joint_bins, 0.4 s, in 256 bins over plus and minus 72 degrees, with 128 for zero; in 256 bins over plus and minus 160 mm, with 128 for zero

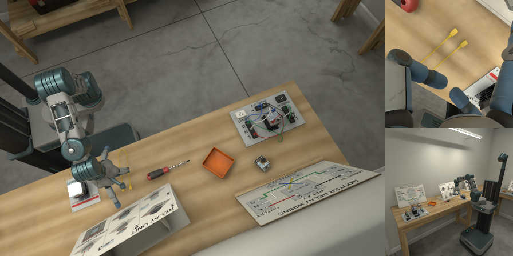R joints 3 89 23 97 -1 67 95, 217 -380 942, 1 12 -99, -99 10 0, 11, tips 0 -16 125, 122 0 140, 0 15 124, -121 0 140. Torso joints 575. Base. Camera 519 -735 1996, 7 38 -92, 93 -36 -7

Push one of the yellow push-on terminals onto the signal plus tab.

129 128 129 128 128 127 130 23 128 128 128 128 128 128 128 128 128 127 128 127 128 128 128 128
